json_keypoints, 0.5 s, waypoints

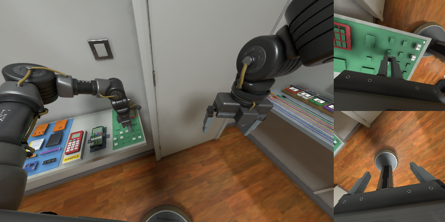R 354 -159 320, 0 0 -100, 0 -100 0, 110. L 547 270 40, 0 0 -100, -91 -41 0, 10. Camera 133 5 597, 72 5 -69, 7 -100 0
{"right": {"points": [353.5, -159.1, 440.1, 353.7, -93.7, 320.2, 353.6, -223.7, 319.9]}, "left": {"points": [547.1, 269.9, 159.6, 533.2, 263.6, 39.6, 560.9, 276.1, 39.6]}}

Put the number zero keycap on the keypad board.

{"right": {"points": [353.1, -158.1, 440.3, 353.2, -92.8, 320.4, 353.2, -222.8, 320.2]}, "left": {"points": [466.8, 380.1, 179.8, 454.3, 374.3, 59.9, 479.0, 385.4, 59.8]}}
